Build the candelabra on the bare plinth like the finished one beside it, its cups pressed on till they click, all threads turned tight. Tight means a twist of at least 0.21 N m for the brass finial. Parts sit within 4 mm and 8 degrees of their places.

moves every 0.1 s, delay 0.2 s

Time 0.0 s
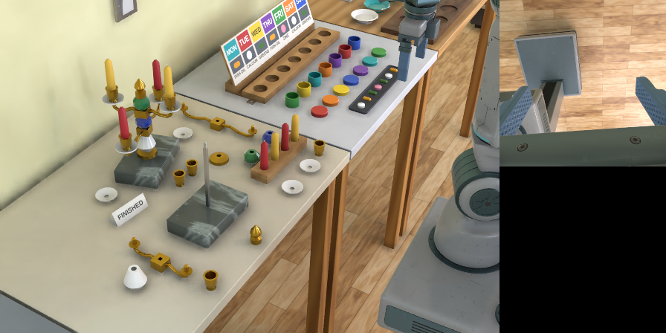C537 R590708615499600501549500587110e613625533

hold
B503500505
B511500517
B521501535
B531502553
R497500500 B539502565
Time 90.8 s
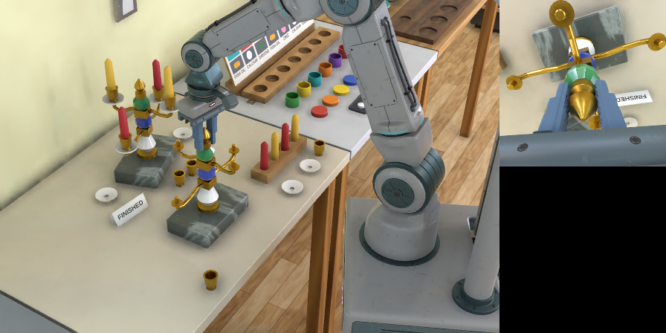C537 R473737580497600500432498427027e544633548

R500500499499523501500
R500500499498544500500
R500500499498555501500
R500500499498558501500
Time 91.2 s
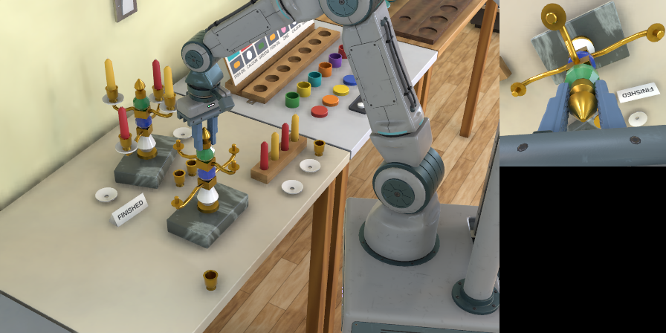C537 R473737580497600500413498451027e543632547

R500500499498558501500
R500500499498558501500
R500500499498558501500
R500499499498558502500
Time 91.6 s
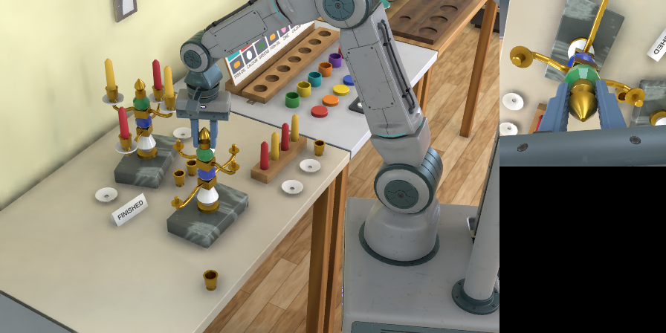C537 R473737580498600500408498539027e542633544

R500499499498558501500
R501499499498558501500
R501499499498558500500e495500490
R501499499498558500500
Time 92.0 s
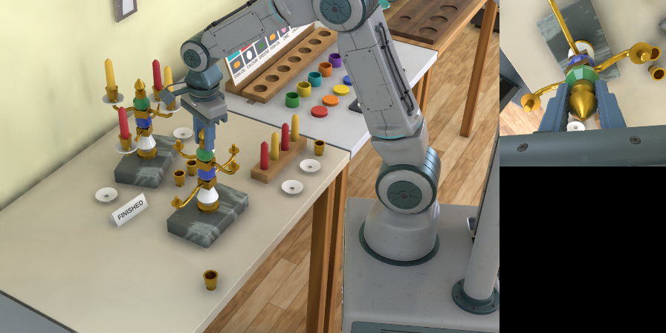C537 R473737580497600500456498590027e541633542

R501499499498558500500
R501499498497558500500
R501499498497558500500
R501499498497558500500
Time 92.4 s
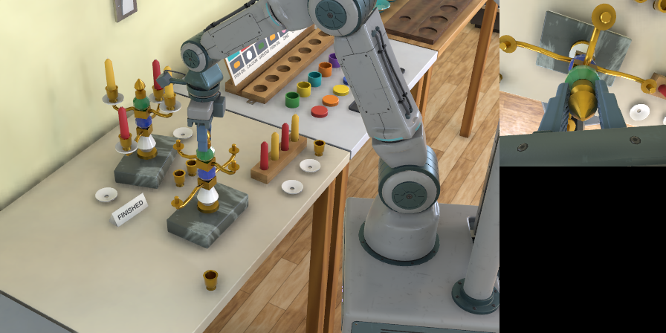C537 R473737580497600501545501589027e538633538

R501499498497558501500
R501499498498558501500
R501499498498558501500
R500499497497558501500
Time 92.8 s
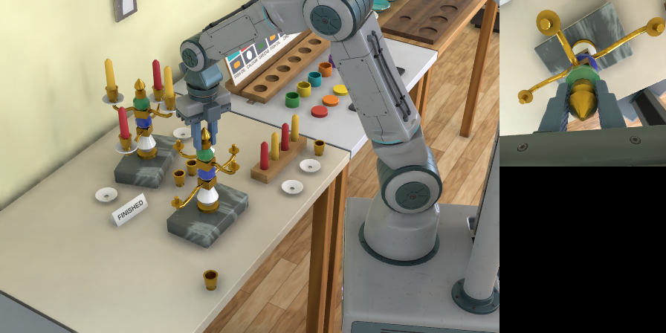C537 R473737580498600501593502537027e536634535

R500499497497558501500e493503488
R500499497498557501500
R500499498498557501500
R500499498498558501500
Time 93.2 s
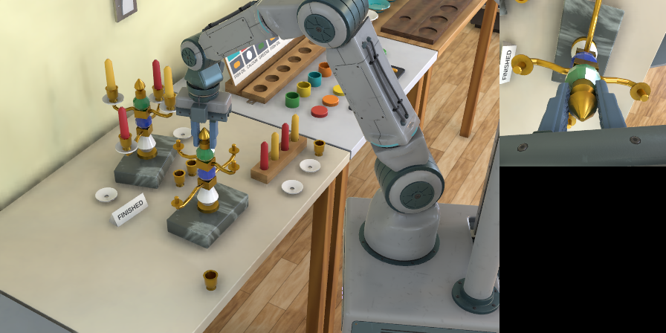C537 R473737580497600500586502449027e533635530

R500499498498558500500
R500499498498558500500
R500499498498558500500
R500499498498554500500
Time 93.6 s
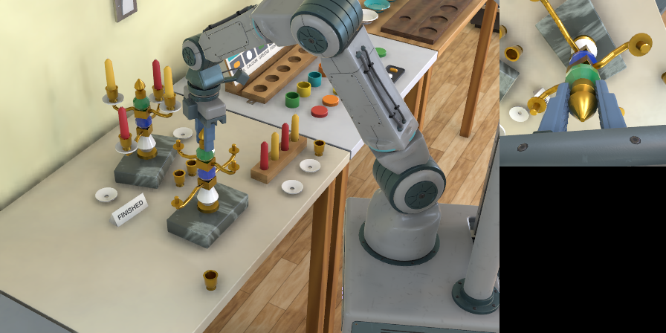C537 R473737580496600500522501402027e530637525

R500499498498535500500
R500499498498514500500
hold
R500499498499500500490
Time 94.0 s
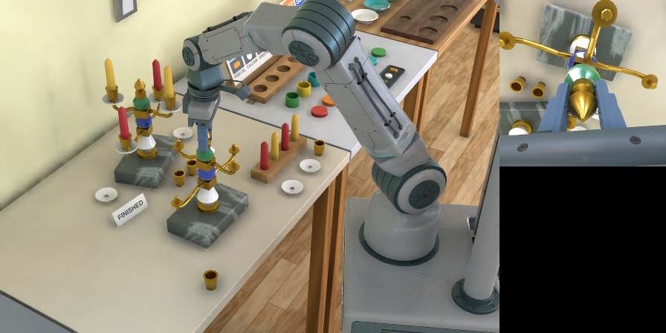C537 R473737580496600501481500402027e528639520

hold
hold
R500499498499499500510
hold
hold
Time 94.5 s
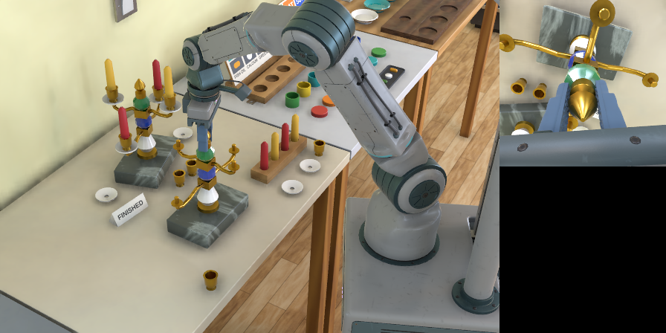C537 R473737580496600501480500402026e527639520

hold
R500500500499496500500
R500500500500477500500
R500500500501457500500
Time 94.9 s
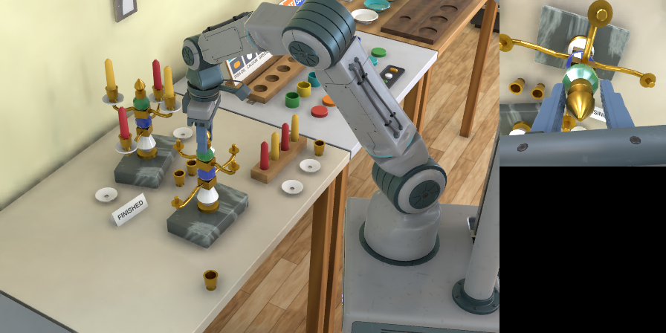C537 R473737579496600500482499402036e528638521

R500500501502445500500
R500500501502443500500
R500500500501442500500
R500500500501442500500
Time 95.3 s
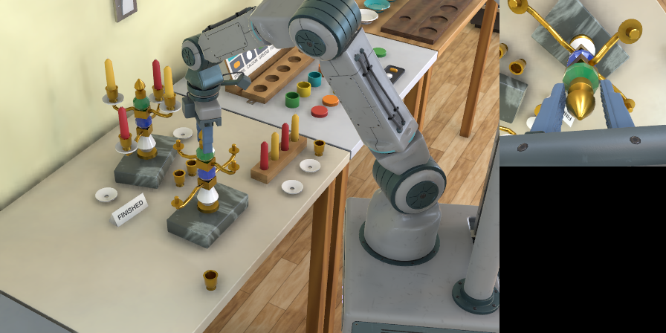C537 R473737579497600500557502418036e531636526

R500499500501442501500
R501500500502443501500
R501500500502443500500
R500500500502442500500
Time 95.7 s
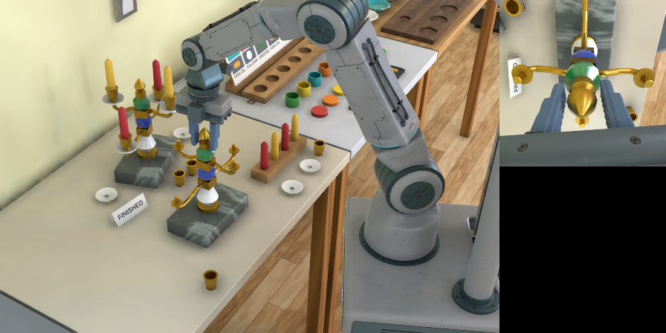C537 R473737579496600500599504486036e535634532

R499499500501442500500
R500500500501443500500
R500500501502443500500
R500500500502442500500e503499505
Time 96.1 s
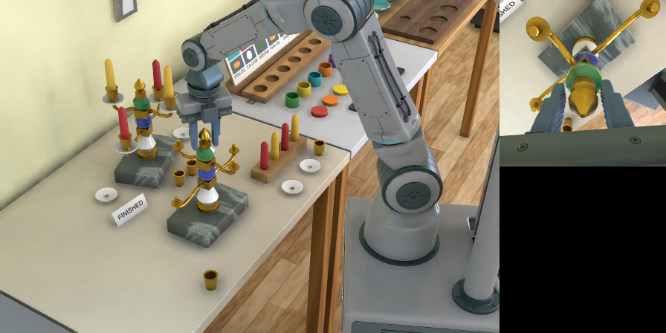C537 R473737579497600500584503554036e538633536

R500500500502442500500
R500500500501443500500
R501500501501443500500
R500499501502442500500
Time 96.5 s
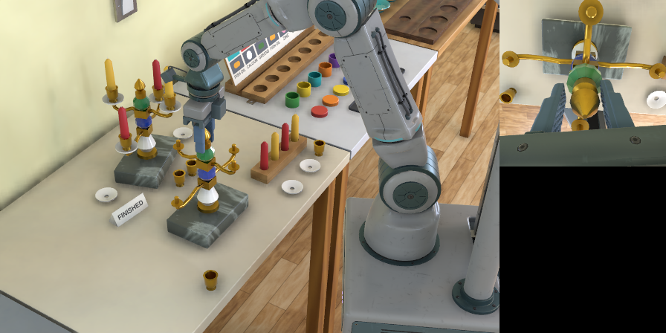C537 R473737579497600500519501598036e539633539

R500500500502442500500
R500500499502442500500
R500500500501443500500
R500500500501443500500
